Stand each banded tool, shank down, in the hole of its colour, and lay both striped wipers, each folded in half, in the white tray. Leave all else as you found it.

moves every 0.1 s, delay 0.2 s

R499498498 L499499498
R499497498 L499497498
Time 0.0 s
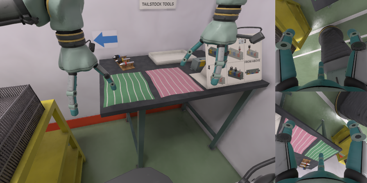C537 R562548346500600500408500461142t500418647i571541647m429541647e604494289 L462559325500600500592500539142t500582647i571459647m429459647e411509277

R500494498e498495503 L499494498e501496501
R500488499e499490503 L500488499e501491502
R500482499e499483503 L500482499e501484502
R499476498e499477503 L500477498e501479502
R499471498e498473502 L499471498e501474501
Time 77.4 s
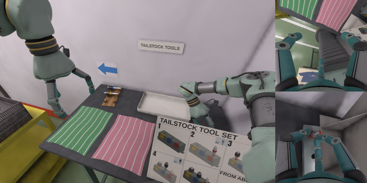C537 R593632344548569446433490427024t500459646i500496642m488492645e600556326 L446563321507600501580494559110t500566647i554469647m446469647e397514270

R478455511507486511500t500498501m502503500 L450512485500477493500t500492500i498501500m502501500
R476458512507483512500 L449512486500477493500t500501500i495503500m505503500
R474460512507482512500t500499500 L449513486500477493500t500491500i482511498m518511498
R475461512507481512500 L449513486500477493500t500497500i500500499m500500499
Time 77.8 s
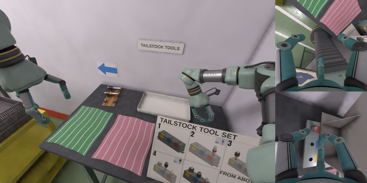C537 R587617348544579458442489419023t500457647i507504647m492504647e603546323 L430567317515599504561488578096t500557647i548472647m452472647e382521260

R475462512507481512500 L450513486500477493500i505497500m495497500
R476462511506481512500 L450512486500477493500
R475462511506481512500 L449512485500477493500
R474462511506481512500 L448513485500477493500
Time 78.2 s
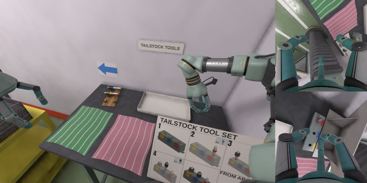C537 R579605354540588474462490408024t500457646i507504647m492504647e605539320 L414572313522597509537484591089t500554647i545474647m455474647e371529248

R471463508507481512500 L448513485500477493500
R466464504507481512500 L448513485500477493500
R459467498507482512500 L448513485500476493500
R453471491506483512500 L448513485500477493500
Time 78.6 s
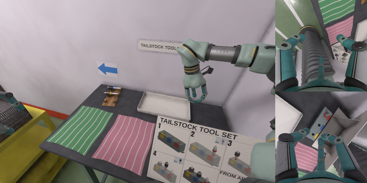C537 R570593358532594488485493401024t500457646i507504647m492504647e605534319 L397576309527595515510482598093t500555647i547473647m453473647e364535235

R449478484505484511500 L448513485500477493500
R447484478505486509500 L448513485500477493500
R446488475504487508500 L449513486500477494500
R445489473504488508500 L450513486501477494500
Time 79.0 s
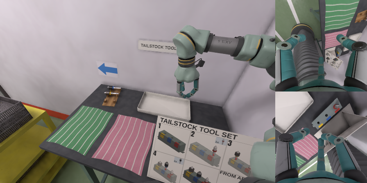C537 R554585356520598500505499400024t500457646i507504647m492504647e603531319 L380581305530593522483482597093t500555647i547473647m453473647e360541224

R445490472504489508500 L451512486500477494500
R446490472504489508500 L451512486500477493500
R446490472504489508500 L452512486500477493500
R446490473503488508500 L452512486500477493500
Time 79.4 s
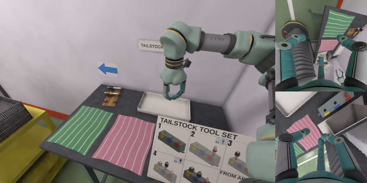C537 R535581348512599508519506402024t500457646i507504647m492504647e597529323 L363585301530590530456484589093t500555647i547473647m453473647e359546216

R446490473503488508500 L452512486500477494500
R447490474503489508500 L452512486500477494500
R453491476503490508500 L452512486500476494500
R461493480503492507500 L452512486501476493500
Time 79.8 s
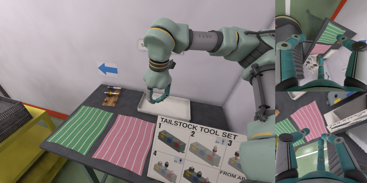C537 R517578339502599513531512406024t500457646i507504647m492504647e587528329 L346590298528588538434489574093t500555647i547473647m453473647e358549212

R476495486 L452511487501477493500
R489497493501497502500 L453511487500478493500
L458510488500480495500
L466508490500483496500
